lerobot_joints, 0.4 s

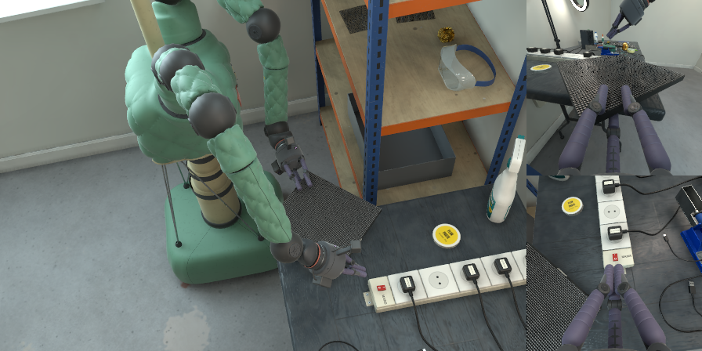R joints 69 36 16 76 73 35 20, 407 -725 141, 71 -7 -71, 27 -89 36, 2. L joints -36 84 40 65 138 77 20, 322 -386 75, 18 -98 -1, -85 -16 50, 24. Torso joints 285. Camera 228 -1363 1474, -1 60 -80, 98 -15 -12
{"right_j1.pos": 69.5, "right_j2.pos": 36.1, "right_j3.pos": 16.4, "right_j4.pos": 75.9, "right_j5.pos": 73.4, "right_j6.pos": 35.4, "right_j7.pos": 19.9, "right_grip.pos": 2, "left_j1.pos": -35.5, "left_j2.pos": 84.0, "left_j3.pos": 40.4, "left_j4.pos": 64.7, "left_j5.pos": 138.4, "left_j6.pos": 76.7, "left_j7.pos": 19.7, "left_grip.pos": 23, "t1.pos": 285.1}

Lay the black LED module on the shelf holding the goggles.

{"right_j1.pos": 69.4, "right_j2.pos": 36.0, "right_j3.pos": 16.5, "right_j4.pos": 76.1, "right_j5.pos": 73.6, "right_j6.pos": 35.4, "right_j7.pos": 19.7, "right_grip.pos": 0, "left_j1.pos": -29.6, "left_j2.pos": 78.5, "left_j3.pos": 43.3, "left_j4.pos": 70.1, "left_j5.pos": 130.2, "left_j6.pos": 79.5, "left_j7.pos": 17.3, "left_grip.pos": 0, "t1.pos": 285.2}
